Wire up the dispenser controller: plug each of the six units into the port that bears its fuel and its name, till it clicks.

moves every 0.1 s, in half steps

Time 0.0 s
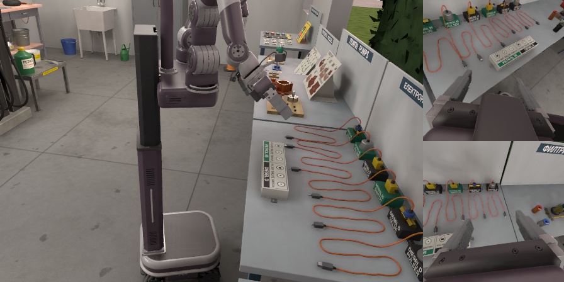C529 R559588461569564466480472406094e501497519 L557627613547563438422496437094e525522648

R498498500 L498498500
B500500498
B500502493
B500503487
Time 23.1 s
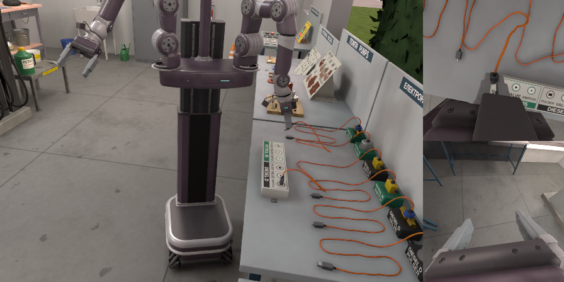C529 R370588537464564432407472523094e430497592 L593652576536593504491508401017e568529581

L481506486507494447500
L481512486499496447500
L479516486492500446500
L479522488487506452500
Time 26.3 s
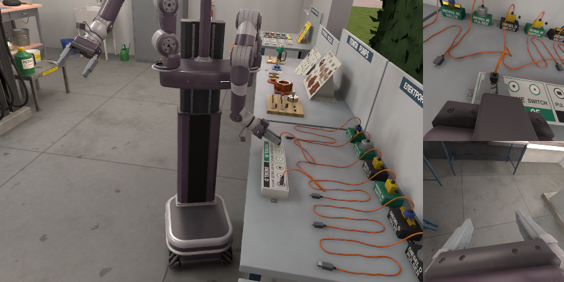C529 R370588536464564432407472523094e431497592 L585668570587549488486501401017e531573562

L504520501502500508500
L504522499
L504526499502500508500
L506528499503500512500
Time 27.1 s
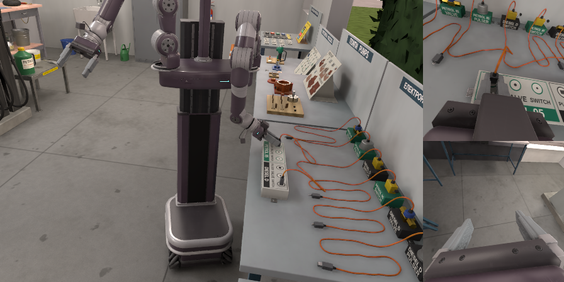C529 R370588536464564432407472523094e431497592 L585670570586549488486501401017e532574562

L502500500
L502498500500500500500
hold
hold
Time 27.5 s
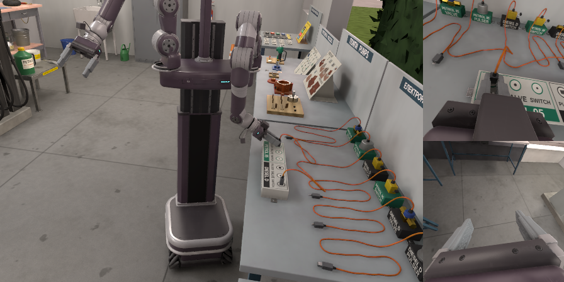C529 R370588536464564432407472523094e431497592 L585670570586549488486502401017e531574562

hold
hold
L502500502500500500527
L500500500
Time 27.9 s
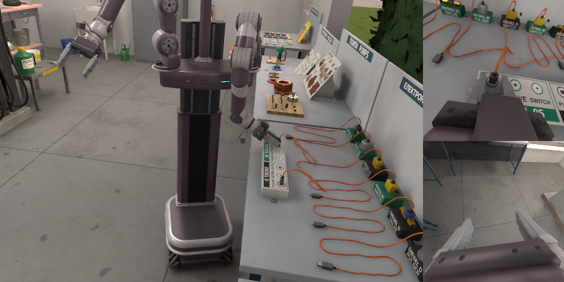C529 R370588536464564432407472523094e431497592 L585670570586550489486502401044e531574562

L488490503499502506500
L475478506499504515500
L473464508503500524500
L478456511509496533500
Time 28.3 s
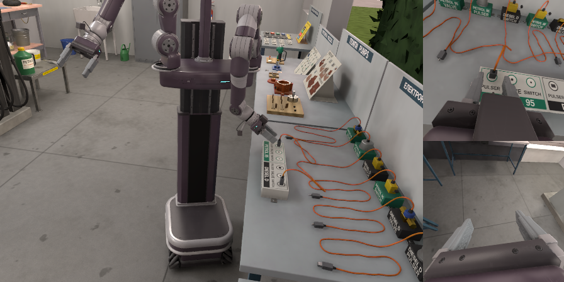C529 R370588536464564432407472523094e431497592 L579664571578561489485501401044e530564563

L487450515513494542500
L498450519515494548500
L505452523515496552500
L512452526511498553500
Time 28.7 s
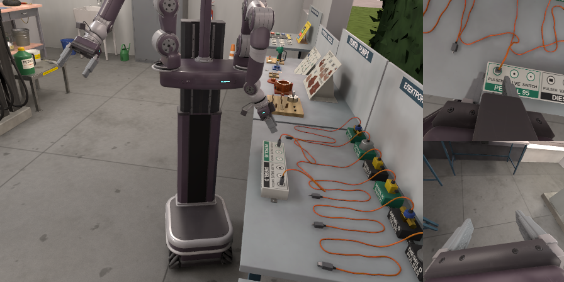C529 R370588536464564432407472523094e431497592 L578654575550586499487506401044e547537570

L519452533506502554500
L530452543504504554500
L548458559503504553500
L562466570502502549500
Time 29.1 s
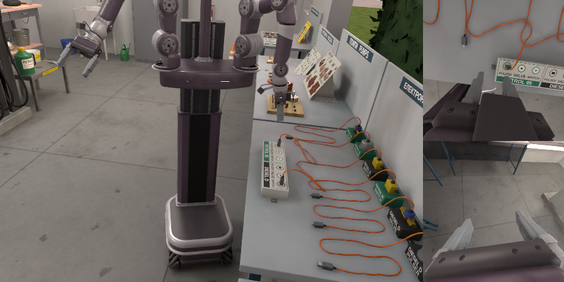C529 R370588536464564432407472523094e431497592 L585644585511599499483501402044e569519589

L562484566503500540500
L553504556505500534500
L548516553505500532500e618518525
L550536561508500535500
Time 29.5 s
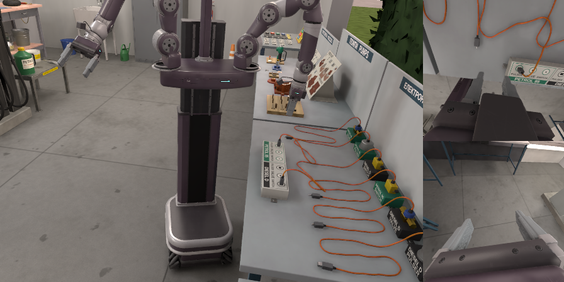C529 R371588536464564432407472523094e430497592 L597645596483599500483497402044e596517598

L553554572510502539500
L545568568510502539500
L534574552512502534500
L521574532509502525500
